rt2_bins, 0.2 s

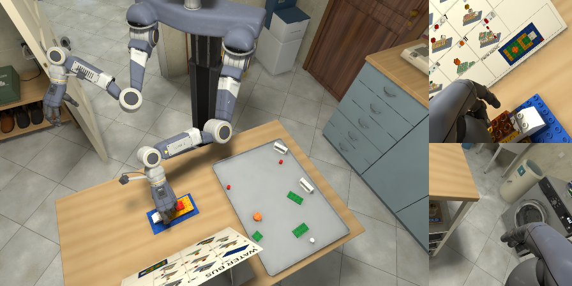R 470 -401 1041, 0 0 -100, 100 0 0, 96, tips 15 -12 123, 21 106 124, 4 106 125, -13 107 122, -28 104 102. L 663 140 926, 2 2 -100, -69 -72 -2, 50, tips 16 -3 124, 15 -90 125, 7 -44 73, -10 -41 63, -22 -39 57. Base. Camera 912 404 1845, -55 -18 -82, -36 93 4

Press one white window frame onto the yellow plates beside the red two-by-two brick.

0 128 128 128 128 128 128 0 128 128 128 128 128 128 128 128 128 128 128 128 128 128 128 128 128 128 128 128 128 122 128 128 128 128 128 128 128 128 128 128 128 129 128 128 129 128 128 128
